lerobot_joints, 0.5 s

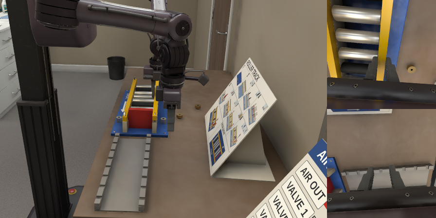R joints 103 73 -112 102 -79 1 -62, 436 -399 144, 0 0 -100, 0 -100 0, 33. L joints 91 13 -113 102 -68 -3 88, 384 11 70, -2 0 -100, 100 0 -2, 15. Torso joints 830. Base. Camera 409 -1232 573, 1 91 -42, 100 1 3
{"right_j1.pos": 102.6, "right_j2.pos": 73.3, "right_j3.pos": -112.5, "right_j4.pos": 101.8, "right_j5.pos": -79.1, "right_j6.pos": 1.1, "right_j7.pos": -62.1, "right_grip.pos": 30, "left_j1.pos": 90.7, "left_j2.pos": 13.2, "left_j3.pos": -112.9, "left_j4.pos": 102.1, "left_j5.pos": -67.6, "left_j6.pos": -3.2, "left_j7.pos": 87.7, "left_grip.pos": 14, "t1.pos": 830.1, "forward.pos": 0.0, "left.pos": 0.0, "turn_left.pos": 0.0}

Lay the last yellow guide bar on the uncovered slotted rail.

{"right_j1.pos": 102.5, "right_j2.pos": 73.3, "right_j3.pos": -112.5, "right_j4.pos": 101.8, "right_j5.pos": -79.0, "right_j6.pos": 1.1, "right_j7.pos": -62.1, "right_grip.pos": 30, "left_j1.pos": 89.8, "left_j2.pos": 12.5, "left_j3.pos": -113.6, "left_j4.pos": 101.6, "left_j5.pos": -67.0, "left_j6.pos": -5.0, "left_j7.pos": 87.9, "left_grip.pos": 24, "t1.pos": 830.2, "forward.pos": -0.1, "left.pos": 0.0, "turn_left.pos": 0.0}
